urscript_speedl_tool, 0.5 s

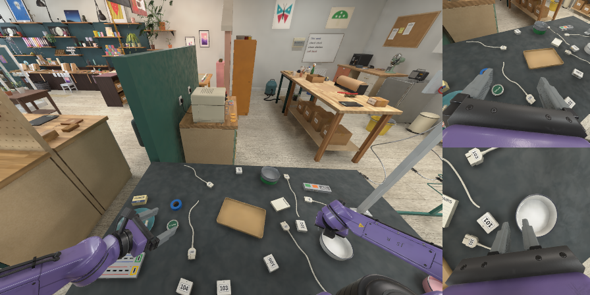R 446 657 300, 30 93 20, 81 -13 -57, 26. L -207 522 266, 49 53 70, 78 9 -62, 94. Base. Camera 753, 0 59 81, 100 0 0

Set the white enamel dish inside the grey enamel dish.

speedl(in_tool([-0.003, 0.000, 0.007, 0.00, 0.00, 0.02]), a=5) # right
rq_move(183) # right
speedl(in_tool([0.000, 0.000, 0.000, 0.00, 0.00, 0.00]), a=5) # left
rq_move(0) # left
set_base([0.000, 0.000, 0.000])
